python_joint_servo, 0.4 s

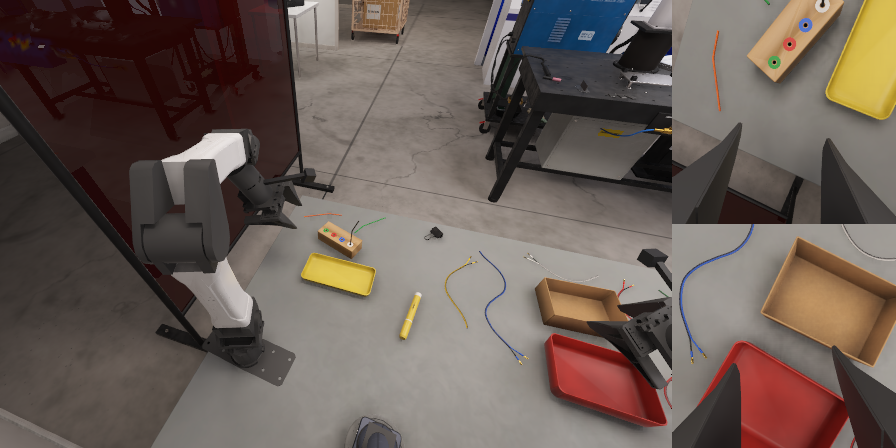R joints -27 -13 122 58 68 108, 351 -336 131, 35 24 -91, 71 -70 10, 75. L joints -26 -4 112 62 70 80, 358 334 130, 29 -24 -93, -94 -27 -23, 66. Camera -86 32 646, 64 27 -72, 40 -92 0
right.servo_j([-0.477, -0.220, 2.126, 1.011, 1.190, 1.894])
right.gripper.move(0.075)
left.servo_j([-0.447, -0.069, 1.962, 1.075, 1.225, 1.401])
left.gripper.move(0.066)

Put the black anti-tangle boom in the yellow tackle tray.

left.servo_j([-0.406, -0.072, 1.960, 1.051, 1.216, 1.211])
left.gripper.move(0.060)
